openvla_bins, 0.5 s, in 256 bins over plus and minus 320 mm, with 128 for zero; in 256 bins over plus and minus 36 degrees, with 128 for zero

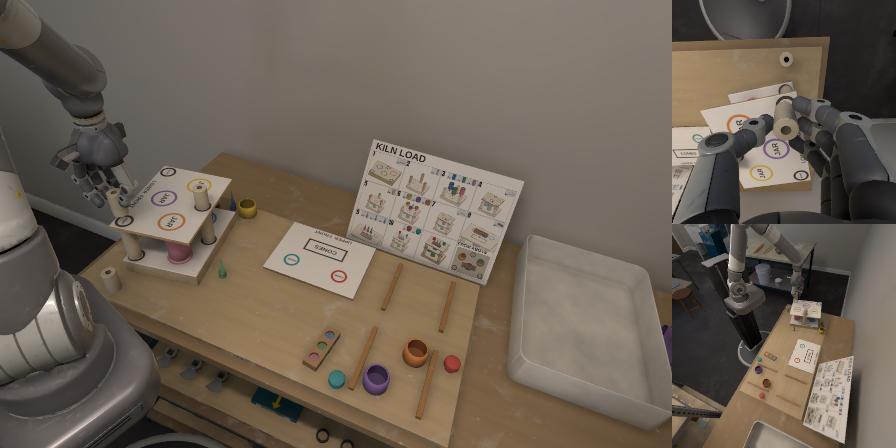R -497 -66 955, -8 74 67, -89 -35 29, 29, tips 0 -25 176, 30 19 177, 0 27 179, -30 19 177. Base. Camera 1711, 8 -74 -67

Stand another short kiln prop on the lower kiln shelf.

126 131 133 128 128 128 22 128 129 127 128 128 128 128 127 128 128 128 128 128 128 128
